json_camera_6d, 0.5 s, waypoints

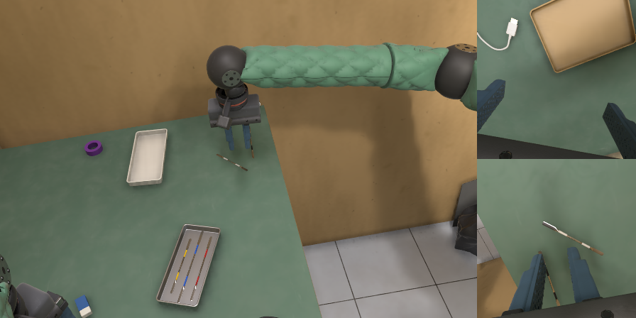R 2 -37 1136, 11 72 69, -99 10 6, 26. L -255 276 637, 11 71 69, -44 66 -61, 110. Camera 826, -11 -71 -69
{"right": {"position": [0.002, -0.037, 1.136], "rotation": [0.029, 0.692, -0.721, -0.994, 0.099, 0.055], "gripper": 0.026}, "left": {"position": [-0.255, 0.276, 0.637], "rotation": [0.893, 0.234, -0.384, -0.436, 0.662, -0.610], "gripper": 0.110}}

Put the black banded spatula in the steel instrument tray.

{"right": {"position": [0.025, -0.071, 1.187], "rotation": [0.076, 0.688, -0.721, -0.991, 0.131, 0.021], "gripper": 0.026}, "left": {"position": [-0.255, 0.276, 0.636], "rotation": [0.893, 0.234, -0.384, -0.436, 0.661, -0.611], "gripper": 0.110}}
